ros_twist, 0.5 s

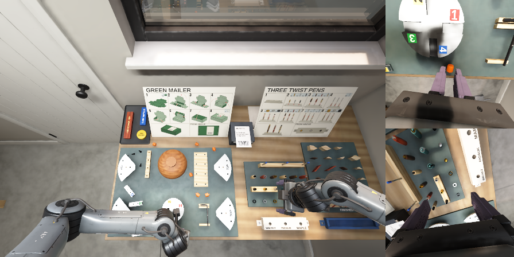R 220 -359 1030, 0 0 -100, -99 17 0, 94. L 78 60 911, 0 0 -100, -15 -99 0, 22. Base. Head 0 69. Camera 216 0 1812, 36 0 -93, 0 -100 0

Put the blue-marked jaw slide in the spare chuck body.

right_twist: {linear: {x: 0.000, y: 0.000, z: 0.000}, angular: {x: 0.00, y: 0.00, z: 0.00}}
right_gripper: {position: 0.094}
left_twist: {linear: {x: 0.000, y: -0.003, z: -0.017}, angular: {x: 0.00, y: 0.00, z: 0.00}}
left_gripper: {position: 0.022}
cmd_vel: {linear: {x: 0.000, y: 0.000}, angular: {z: 0.000}}
head: {pan: 0.00, tilt: 0.00}
